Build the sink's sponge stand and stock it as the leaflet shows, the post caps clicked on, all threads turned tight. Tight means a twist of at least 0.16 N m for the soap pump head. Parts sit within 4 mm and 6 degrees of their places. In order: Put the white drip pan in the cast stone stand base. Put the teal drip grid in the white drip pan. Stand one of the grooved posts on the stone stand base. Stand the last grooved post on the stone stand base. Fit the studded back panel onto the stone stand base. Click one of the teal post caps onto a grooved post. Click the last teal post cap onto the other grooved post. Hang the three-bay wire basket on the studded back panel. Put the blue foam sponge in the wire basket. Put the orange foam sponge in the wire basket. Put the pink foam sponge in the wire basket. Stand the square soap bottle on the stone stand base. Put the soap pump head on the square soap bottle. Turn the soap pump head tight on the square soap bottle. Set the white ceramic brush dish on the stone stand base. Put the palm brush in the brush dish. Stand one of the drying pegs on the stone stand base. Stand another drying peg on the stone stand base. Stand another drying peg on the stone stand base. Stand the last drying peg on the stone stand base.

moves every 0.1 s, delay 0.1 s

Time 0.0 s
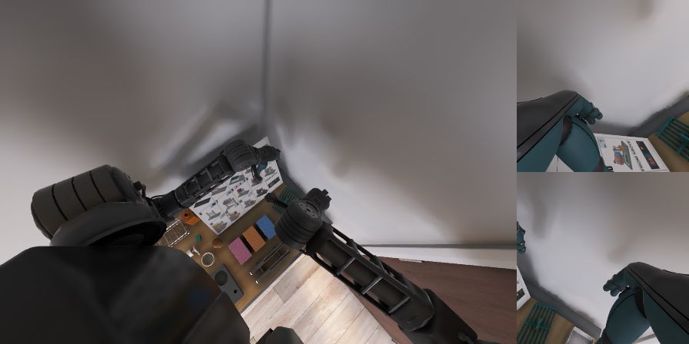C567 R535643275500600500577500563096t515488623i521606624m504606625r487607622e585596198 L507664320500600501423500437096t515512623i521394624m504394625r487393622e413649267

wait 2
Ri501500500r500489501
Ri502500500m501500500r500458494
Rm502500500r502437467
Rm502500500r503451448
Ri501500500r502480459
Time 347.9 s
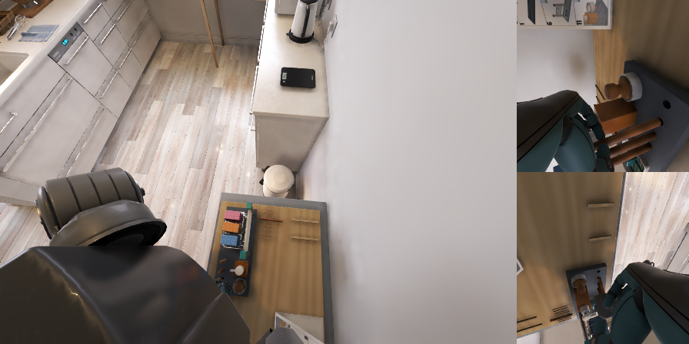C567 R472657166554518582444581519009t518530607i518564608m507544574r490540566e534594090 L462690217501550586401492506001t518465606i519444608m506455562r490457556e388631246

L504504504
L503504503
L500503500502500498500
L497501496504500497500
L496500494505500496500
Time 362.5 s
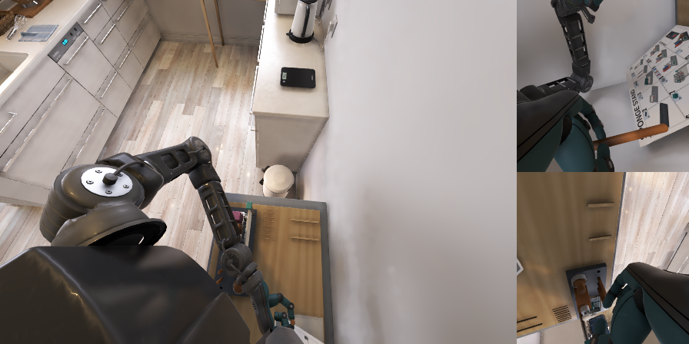C567 R472657166554518582444581519009t518530607i518564608m507544574r490540566e534594090 L522642198596518476516534593001t518466606i520445608m507455562r490457556e443627315

L457524493501469502500t501495498i500506496
L454528500504468507500t500496499i500505497
L451531504505470511500t500496498
L451531506505472513500t500495497i501506496
L453531508504475515500t501494497i501507496
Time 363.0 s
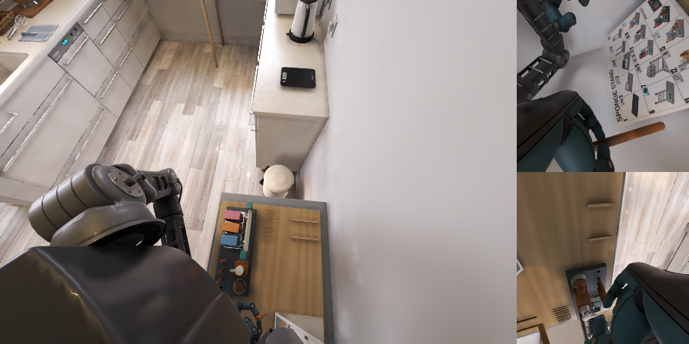C567 R472657166554518582444581519009t518530607i518564608m507544574r490540566e534594090 L499655199592526530463528588001t518466606i519445608m507455562r490457556e417639293

L454531509503477517500t501493497
L455532510502478518500t501492496i502509495
L455533510501479517500t501491496i502509494
L458535509500480516500e481495477
L462536508499481515500e486497479
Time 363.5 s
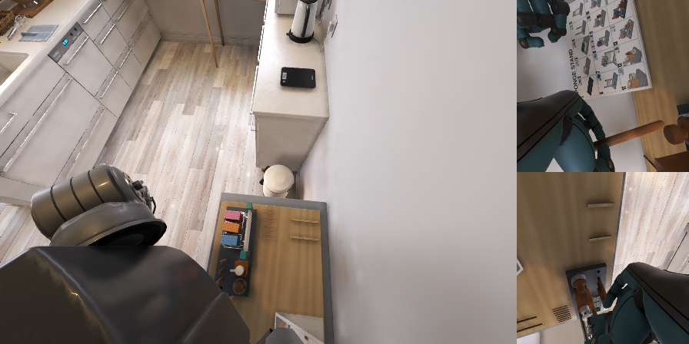C567 R472657166554518582444581519009t518530607i518564608m507544574r490540566e534594090 L473673205561548563426508566001t518466606i519445608m507455562r490457556e398637277

L475534506499486510500e493499484
L487529503500493506500e499501490
L496518501
Lt500492496i501508495
L500501500499500500500t500495498i501505497
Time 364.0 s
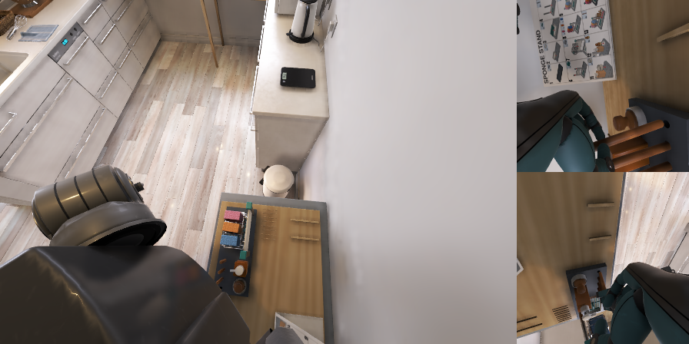C567 R472657166554518582444581519009t518530607i518564608m507544574r490540566e534594090 L463687207543555572415498553001t518466606i519445608m507455562r490457556e395636270

Lt500496498
Lm500500501
hold
L500500500501500500500r500500501
L500501498503501501500
L500502497505501502500
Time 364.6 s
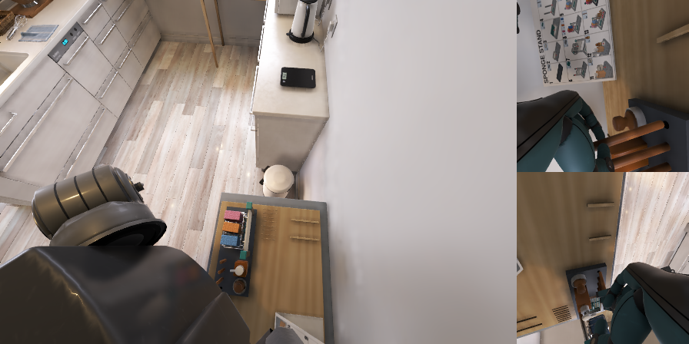C567 R472657166554518582444581519009t518530607i518564608m507544574r490540566e534594090 L463688208543555571415498553001t518466606i519445608m507455563r490457556e395636270

L501503498
L503504501
L505505503
L506505503
L505504502
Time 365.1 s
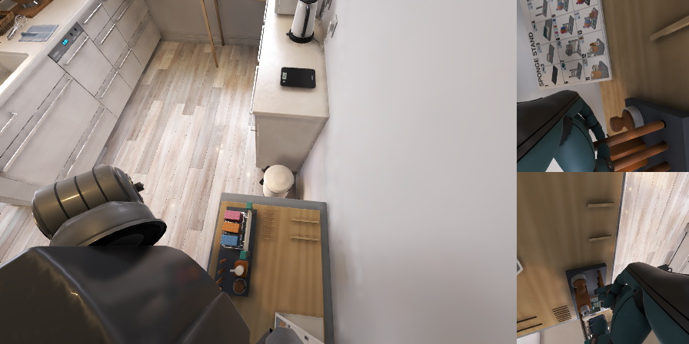C567 R472657166554518582444581519009t518530607i518564608m507544574r490540566e534594090 L464689207543553574416494553001t518466606i519445608m507455563r490457557e396637268

L504504502
L500503500501500498500
L496501498503500495500
L493500496503501494500
L493500496503501494500
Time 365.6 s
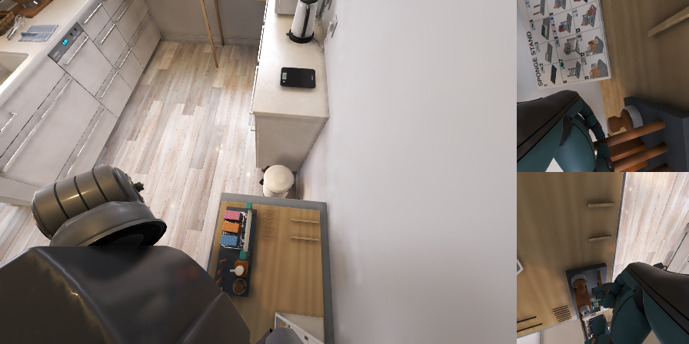C567 R472657166554518582444581519009t518530607i518564608m507544574r490540566e534594090 L465691208544550575416496553001t518466606i519444608m507455563r490457557e397638267

L494500497503500494500
L494500497502500495500
L496500498501500497500
hold
hold
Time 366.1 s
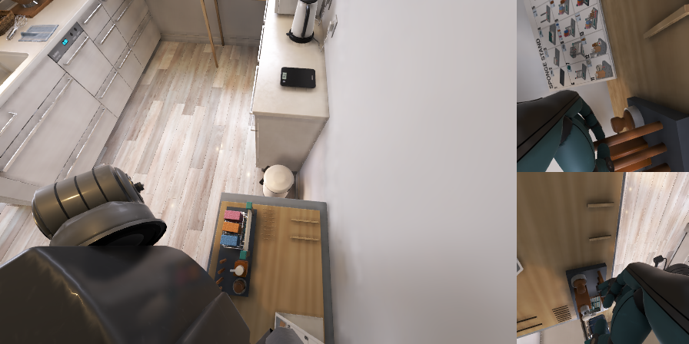C567 R472657166554518582444581519009t518530607i518564608m507544574r490540566e534594090 L462690206549542576416501554001t518466606i519444608m507455563r490457557e397638265

hold
hold
L500503500
L500505500
L500506500
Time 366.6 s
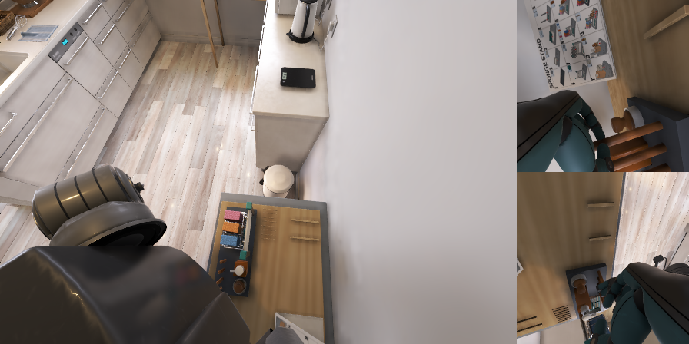C567 R472657166554518582444581519009t518530607i518564608m507544574r490540566e534594090 L462691206549542576416501554001t518466606i519444608m507455563r490457557e398638265

L500505500
L500503500
hold
hold
Lt500497499i501504498
Lt500499499i500501499
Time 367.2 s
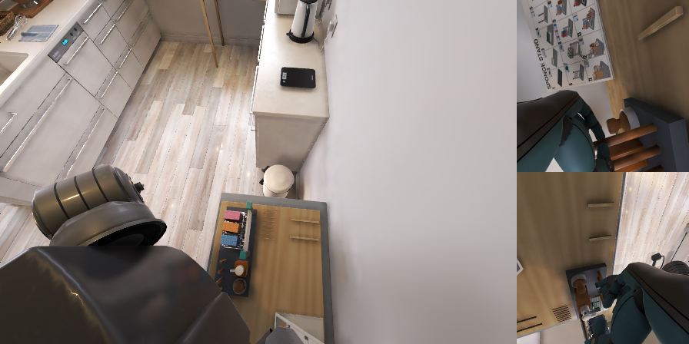C567 R472657166554518582444581519009t518530607i518564608m507544574r490540566e534594090 L462693206549542576416501554001t518466606i519444608m507455563r490457557e398638265

Lt500501500i500499500
Lt500504501i499497500
Lt500506501i499495500
Lt500506500i499492500m500501505r500502504
Lt500501499i500495499m500500506r500502506
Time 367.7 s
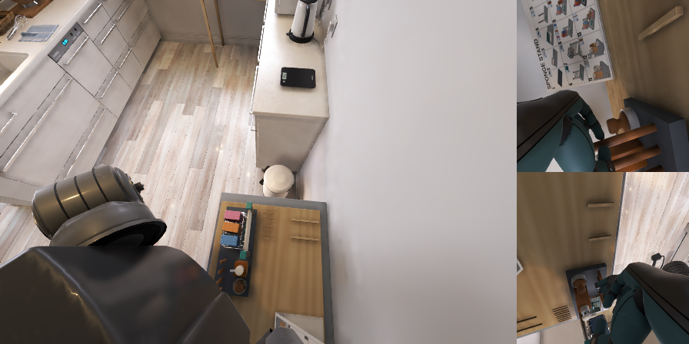C567 R472657166554518582444581519009t518530607i518564608m507544574r490540566e534594090 L462693206549542576416501554007t518470607i518441608m507455563r490457557e398638265

Lm500500506r500502506
Lm500501505r500501505
Lm500501504
Lm500501503r500500502
hold
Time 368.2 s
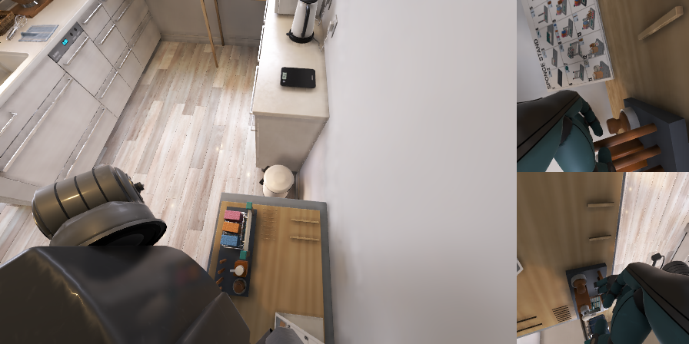C567 R472657166554518582444581519009t518530607i518564608m507544574r490540566e534594090 L462693206549542576416501554010t518471606i518436607m507456572r490460565e398638265

hold
hold
L493495491m500500501
L486490481
L478484476
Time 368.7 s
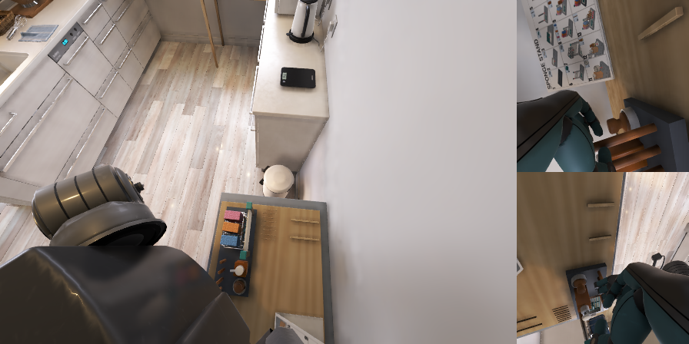C567 R472657166554518582444581519009t518530607i518564608m507544574r490540566e534594090 L461692205549542576416501554009t518471606i518436607m507457574r490460566e398638264

L473479480t499506500i499493500
L468475486t497515504i497482505
L466474491t496515508i497483508
L472478495t497512507i498488507e489493499
L480484497
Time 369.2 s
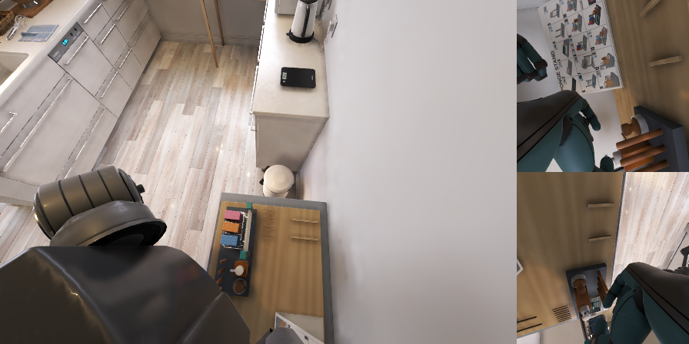C567 R472657166554518582444581519009t518530607i518564608m507544574r490540566e534594090 L447681196549543576416501554030t515484610i515420613m507457574r490460566e391634259

L491492498t501504502
Lt500502501
L500500500t501501501
hold
hold
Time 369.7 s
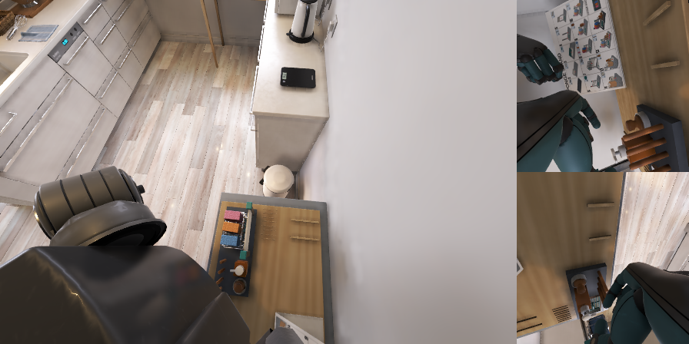C567 R472657166554518582444581519009t518530607i518564608m507544574r490540566e534594090 L441677195549542576416501554039t514491615i515416616m507457574r490460566e389633259

hold
hold
hold
hold
hold
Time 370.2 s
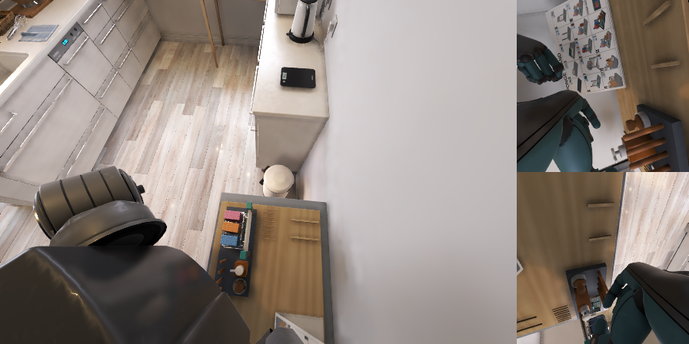C567 R472657166554518582444581519009t518530607i518564608m507544574r490540566e534594090 L441677195549542576416501554040t515491616i515416616m507457574r490460566e389633259

hold
hold
hold
hold
hold
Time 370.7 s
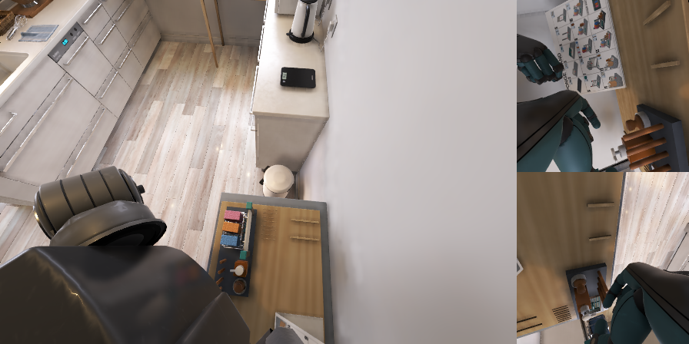C567 R472657166554518582444581519009t518530607i518564608m507544574r490540566e534594090 L441677195549542576416501554040t515491616i515416616m507457574r490460566e389633259

done
